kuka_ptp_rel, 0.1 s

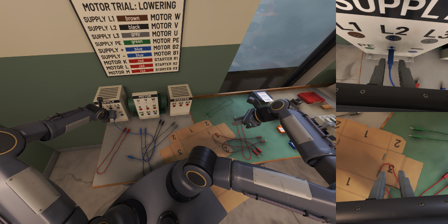R joints -25 -54 -71 103 -40 70 -65, 139 -561 204, 45 13 -88, 27 -96 0, 24. L joints -1 52 19 87 -62 28 33, 625 47 123, 47 -21 -86, -41 -91 0, 24. Torso joints 592. Base. Head -31 52. Camera 36 -41 749, 53 -32 -78, -52 -85 0

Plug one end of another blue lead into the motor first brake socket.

L: PTP_REL {A1 -2.75, A2 -1.41, A3 -1.74, A4 2.99, A5 -1.33, A6 -1.05, A7 4.27}
